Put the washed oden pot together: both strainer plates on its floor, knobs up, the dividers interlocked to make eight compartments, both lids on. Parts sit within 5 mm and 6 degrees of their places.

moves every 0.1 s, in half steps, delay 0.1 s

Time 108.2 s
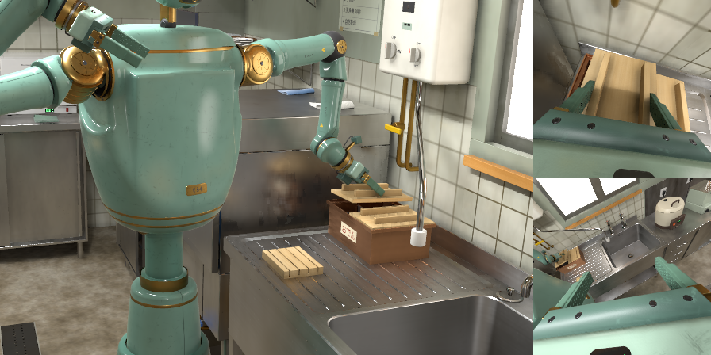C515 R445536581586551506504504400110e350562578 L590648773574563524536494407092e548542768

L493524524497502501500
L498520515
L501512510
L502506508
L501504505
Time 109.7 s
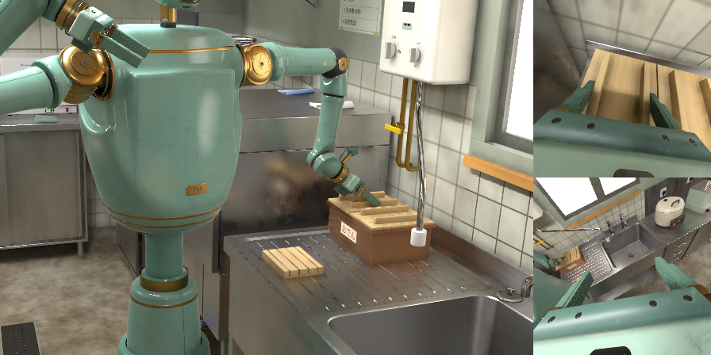C515 R445536581586551506504504400110e350562578 L589658779575560528535500406092e550553767

hold
hold
hold
L499502497
hold
hold
L500498500500500500500
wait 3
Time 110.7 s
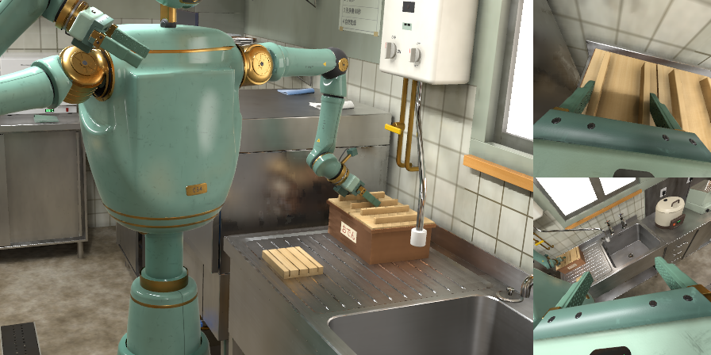C515 R445536581586551506504504400110e350562578 L589658779575559528535500406092e550553767

hold
L500500500500500500518
hold
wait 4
L500498500
L500494500
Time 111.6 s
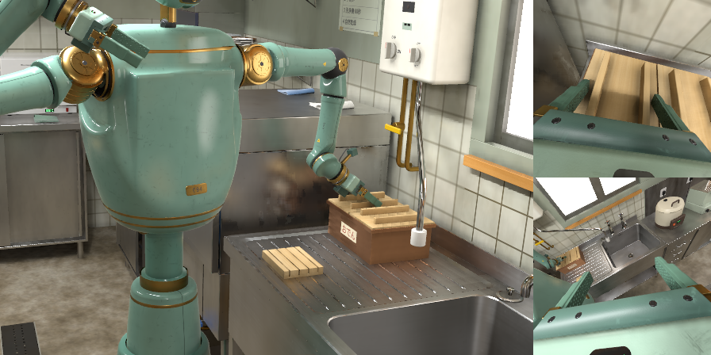C515 R445536581586551506504504400110e350562578 L589658779575559528535500406110e550553767

L498486499
L491470495
L479456492
L461450487
L445450480
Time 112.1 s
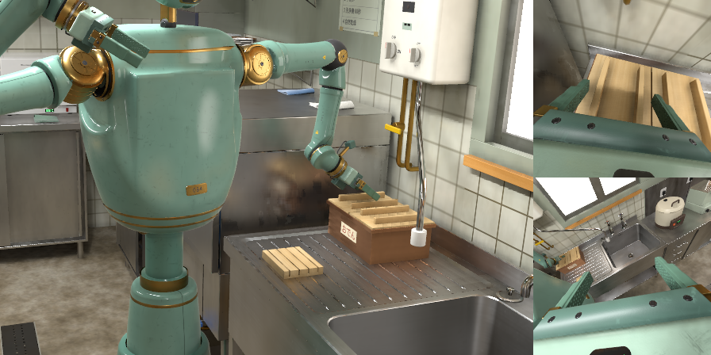C515 R445536581586551506504504400110e350562578 L586650777575560528535500406110e549547768

L429454475
L419458472
L422464471
L435470476
L454478483
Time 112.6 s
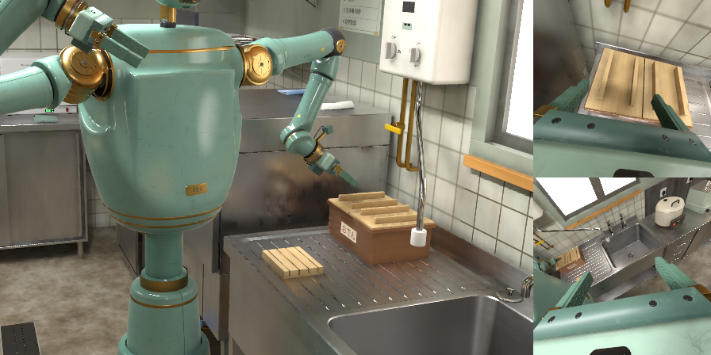C515 R445536581586551506504504400110e350562578 L567639770575560528535500406110e548539769

L471488490
L487496495
hold
hold
hold
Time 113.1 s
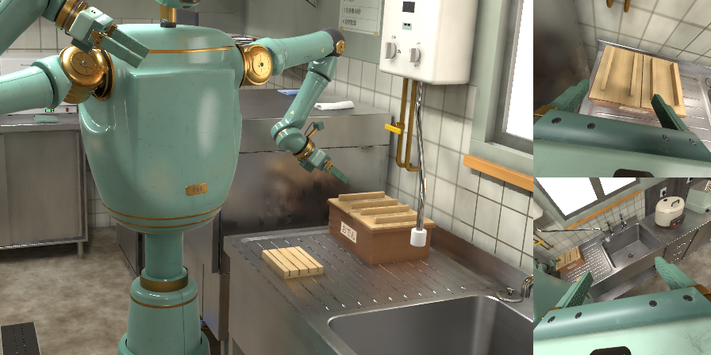C515 R445536581586551506504504400110e350562578 L561637768575560528535500406110e547540769

hold
hold
hold
hold
hold
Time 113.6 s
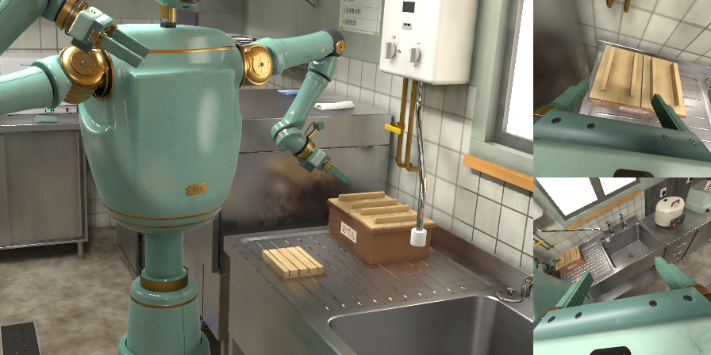C515 R445536581586551506504504400110e350562578 L561637768575560528535500406110e547540769

done
